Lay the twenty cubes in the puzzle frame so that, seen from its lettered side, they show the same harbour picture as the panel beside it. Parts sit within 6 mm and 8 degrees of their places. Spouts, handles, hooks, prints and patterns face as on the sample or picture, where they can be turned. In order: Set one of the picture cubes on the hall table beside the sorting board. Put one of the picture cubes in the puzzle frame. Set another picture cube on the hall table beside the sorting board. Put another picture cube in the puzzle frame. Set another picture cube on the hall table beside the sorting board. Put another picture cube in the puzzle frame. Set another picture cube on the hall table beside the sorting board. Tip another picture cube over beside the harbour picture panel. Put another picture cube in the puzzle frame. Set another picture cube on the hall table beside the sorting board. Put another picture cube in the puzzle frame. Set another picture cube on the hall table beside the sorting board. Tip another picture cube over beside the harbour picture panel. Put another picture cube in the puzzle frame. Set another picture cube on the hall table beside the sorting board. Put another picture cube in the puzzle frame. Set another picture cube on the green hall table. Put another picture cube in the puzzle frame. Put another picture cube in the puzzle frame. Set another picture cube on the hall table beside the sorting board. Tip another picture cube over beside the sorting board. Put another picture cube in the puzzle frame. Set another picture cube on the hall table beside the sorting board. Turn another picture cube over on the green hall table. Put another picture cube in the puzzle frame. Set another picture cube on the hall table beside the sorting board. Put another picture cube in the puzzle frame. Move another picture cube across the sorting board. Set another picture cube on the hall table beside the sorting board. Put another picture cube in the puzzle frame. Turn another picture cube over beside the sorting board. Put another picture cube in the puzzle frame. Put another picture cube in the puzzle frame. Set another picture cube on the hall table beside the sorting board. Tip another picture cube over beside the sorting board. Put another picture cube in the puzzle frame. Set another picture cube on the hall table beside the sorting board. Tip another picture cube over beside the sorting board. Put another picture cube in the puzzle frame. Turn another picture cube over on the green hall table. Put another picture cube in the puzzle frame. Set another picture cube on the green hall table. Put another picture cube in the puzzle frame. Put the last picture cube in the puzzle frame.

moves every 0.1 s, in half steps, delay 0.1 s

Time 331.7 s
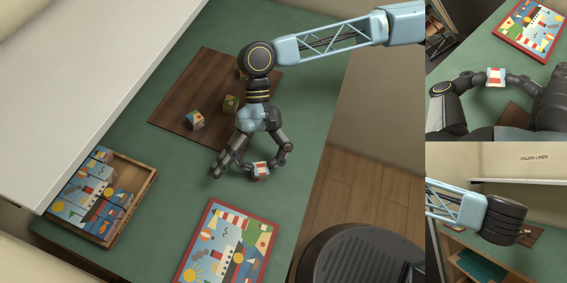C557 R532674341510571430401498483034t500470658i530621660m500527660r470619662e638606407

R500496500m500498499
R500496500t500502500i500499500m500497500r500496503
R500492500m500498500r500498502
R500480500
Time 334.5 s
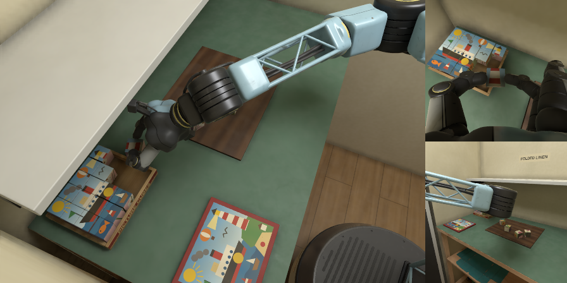C557 R450656347430571507509499600032t500471658i530611668m500526660r470611668e599603397

R434518499502544500500
R463512500504528501500
R484506500
R498502501502504500500
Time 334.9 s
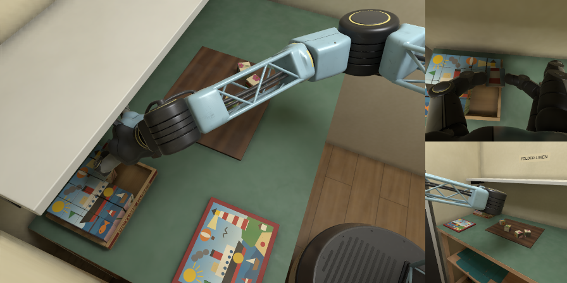C557 R437659347435571527537499593032t500471658i530611668m500526660r470611668e581608385

hold
hold
hold
hold
R500508498500502500500e499514494
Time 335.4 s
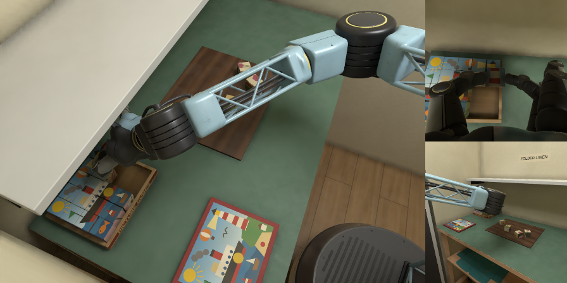C557 R436660347436571530540498592032t500471658i530611668m500526660r470611668e580608385

R501516496500504500500e498518491
R499524494e495506495
R501524496e498492501
R499526498
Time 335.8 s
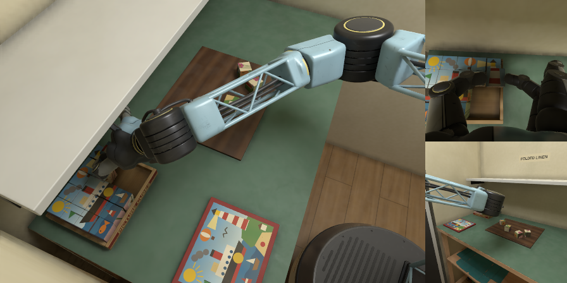C557 R436663347437571531541498591032t500471658i530611668m500526660r470611668e580610384

R497526497
R495526497e493500494
R496524499e494492499
R498518501e496490501
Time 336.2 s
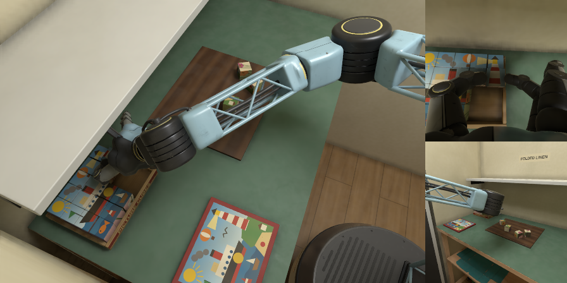C557 R435668346437571531542498591032t500471658i530611668m500526660r470611668e579610383

R498516501e498500500
R495508503
R495506503
R495504503
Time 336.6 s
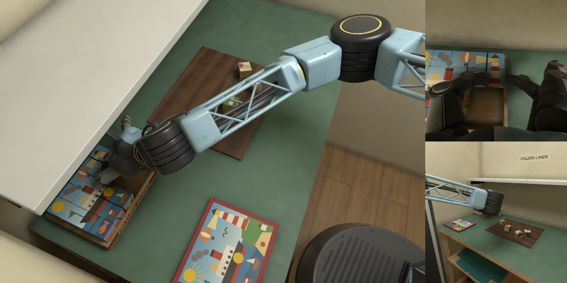C557 R434671346436571531541498591032t500471657i530611668m500526660r470611668e578609383

hold
hold
hold
hold
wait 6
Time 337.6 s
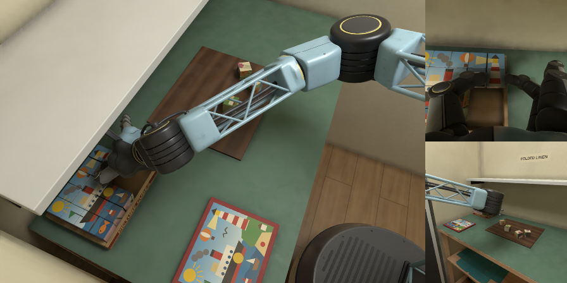C557 R434671346436571531541498591032t500471657i530611668m500526660r470611668e578609383

hold
hold
hold
hold
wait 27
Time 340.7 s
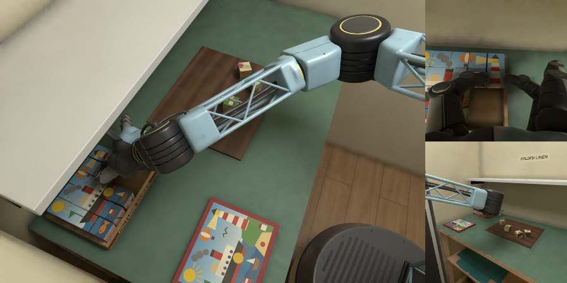C557 R434671346436571531541498591032t500471657i530611668m500526660r470611668e578609383

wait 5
R498504501t500501501i500505497r500499500
Rt500501500i500502499m500499499r500499500
Rt500499500i500499500m500501500r500501500
R498504501i500498502r500501500
R498500501t500498500i500497502m500501500
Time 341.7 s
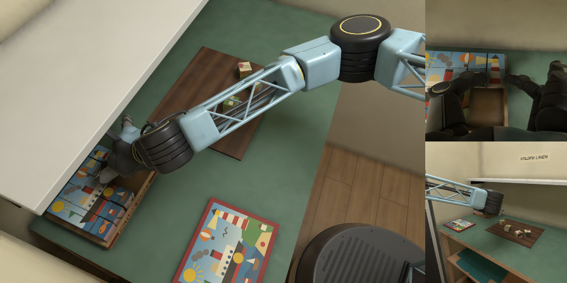C557 R434671346436571531541498591032t500471657i530613667m500527660r470611668e578609382

R498486501i500501500m500502500
R503470505t500496501m500503500
R526456522t500497501i500505497m500503500r500505496
R552456549t500498501i500508493r500509493e555480546
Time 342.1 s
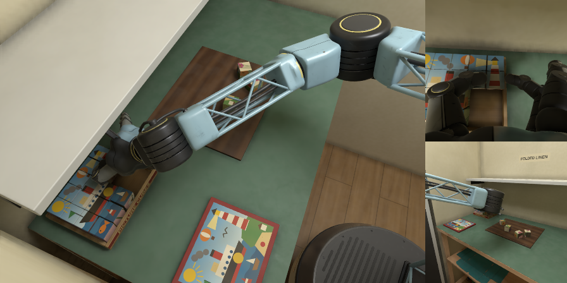C557 R433670347436571531541498591035t500470656i530611668m500528660r470611668e577607383

R577468575i500509493r500511492e585490559
R591484587i500505496r500509493e604496563
R598496592i500505496r500506495e613496561
R599496595499498498500i500505495r500503497e616492556
